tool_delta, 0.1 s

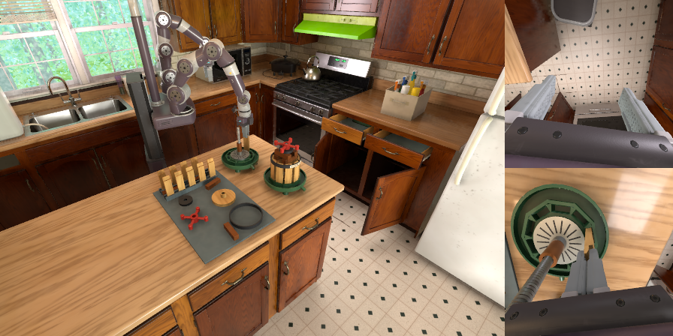R -59 706 1371, 0 100 0, 57 -1 82, 5. L -316 505 1857, 1 100 0, -37 1 93, 94. Base. Camera 1777, -2 57 82, 100 3 0

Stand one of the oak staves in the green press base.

R500500500500500500521 L500500500500500500500 B500500500
